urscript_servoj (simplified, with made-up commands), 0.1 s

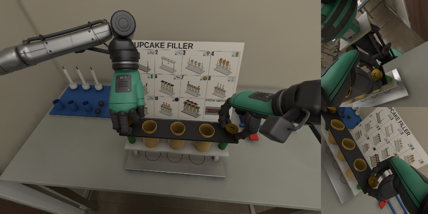R joints 106 71 -101 142 68 -56 40, 372 -115 991, 0 1 -100, 80 61 0, 26, tips 14 25 124, 24 66 125, 6 66 125, -10 43 56, -22 42 51. L joints 86 49 -79 108 121 -107 -104, 343 154 992, 0 -1 -100, 98 19 0, 27, tips 15 -25 124, 24 -67 126, 6 -67 125, -10 -42 57, -22 -41 52. Torso joints 270. Base. Head 11 43. Camera 124 15 1321, 65 14 -75, 19 -98 -2
right: servoj([1.8513, 1.2462, -1.7680, 2.4732, 1.1910, -0.9796, 0.7053])
right: rq_move(185)
right: set_thumb([0.014, 0.025, 0.124])
right: set_index([0.024, 0.066, 0.125])
right: set_middle([0.006, 0.066, 0.125])
right: set_ring([-0.010, 0.043, 0.056])
right: set_little([-0.022, 0.042, 0.051])
left: servoj([1.4942, 0.8518, -1.3734, 1.8790, 2.1121, -1.8610, -1.8129])
left: rq_move(183)
left: set_thumb([0.015, -0.025, 0.124])
left: set_index([0.024, -0.067, 0.126])
left: set_middle([0.006, -0.067, 0.125])
left: set_ring([-0.010, -0.042, 0.057])
left: set_little([-0.022, -0.041, 0.052])
set_torso([0.270])
set_base([0.000, 0.000, 0.0000])
set_head([0.1875, 0.7465])

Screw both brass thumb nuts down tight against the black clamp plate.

right: servoj([1.8371, 1.2536, -1.7523, 2.3874, 1.4453, -0.8980, 0.2543])
right: rq_move(180)
right: set_index([0.024, 0.067, 0.125])
right: set_middle([0.006, 0.068, 0.125])
right: set_ring([-0.011, 0.042, 0.056])
right: set_little([-0.021, 0.041, 0.052])
left: servoj([1.4696, 0.9419, -1.3472, 1.9170, 2.1310, -1.7283, -1.6164])
left: rq_move(177)
left: set_thumb([0.015, -0.024, 0.124])
left: set_index([0.024, -0.069, 0.126])
left: set_middle([0.006, -0.069, 0.125])
left: set_ring([-0.011, -0.042, 0.057])
left: set_little([-0.022, -0.041, 0.051])
